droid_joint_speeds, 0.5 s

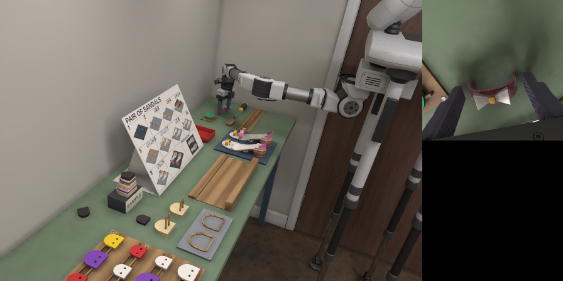R joints -16 91 97 68 -93 -84 -37, 844 -194 25, 0 1 -100, -26 -97 -1, 72. Torso joints 601. Base. Camera 308 1489 761, 29 -83 -47, -92 -38 11

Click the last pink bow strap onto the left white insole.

[0.00, 0.00, 0.00, 0.00, 0.00, 0.00, 0.00, 0.56, 0.000, 0.000, 0.000, 0.000]
